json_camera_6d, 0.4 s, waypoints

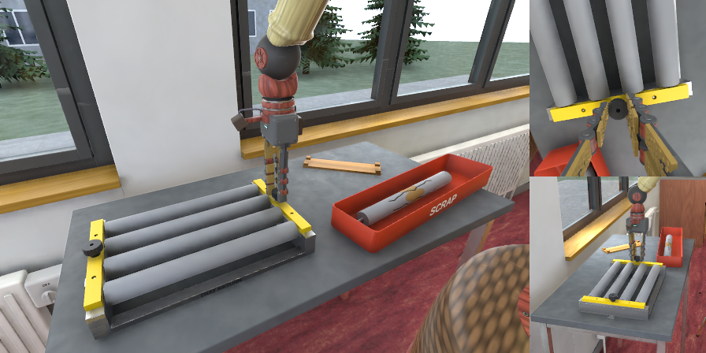R 32 30 636, 3 89 46, -31 -43 85, 27. Camera 1254, -3 -89 -46
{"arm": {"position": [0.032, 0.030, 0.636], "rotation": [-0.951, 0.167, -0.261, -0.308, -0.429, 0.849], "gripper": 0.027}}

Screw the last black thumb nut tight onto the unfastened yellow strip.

{"arm": {"position": [0.030, 0.032, 0.637], "rotation": [-0.813, -0.253, 0.525, 0.582, -0.388, 0.715], "gripper": 0.037}}
